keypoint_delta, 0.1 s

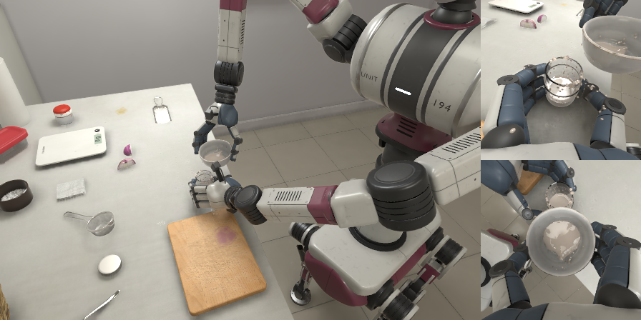R -70 612 782, -17 89 -43, -93 0 36, 89, tips 0 -54 145, 23 53 147, 0 53 147, -23 43 147. L -102 668 697, -58 41 71, 78 0 63, 51, tips 0 37 145, 23 -27 147, 0 -32 147, -23 -32 147. Camera 706, 0 64 77, 100 0 0

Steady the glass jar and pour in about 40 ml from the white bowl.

R505500512479494494508493484t500517500i500488500m500488500r500488499 L500500500489500491512500509t500483497i500510498m500508498r500510499
